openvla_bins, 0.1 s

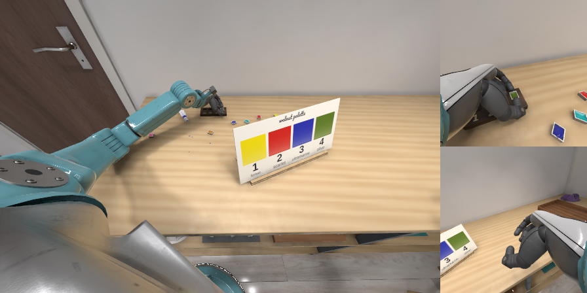R 549 37 171, -54 7 84, 68 -55 48, 18, tips 16 24 107, 17 70 108, 6 44 74. L 14 -163 659, 64 48 60, 3 76 -65, 11, tips 19 -27 106, 18 -64 107, 6 -44 68. Base. Head 34 49. Camera 1199, 0 -66 -75

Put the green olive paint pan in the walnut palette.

128 128 128 128 128 128 48 128 128 128 128 128 128 128 128 128 128 127 126 128 128 128 36 128 128 128 128 128 128 128 128 128 128 128 128 128 128
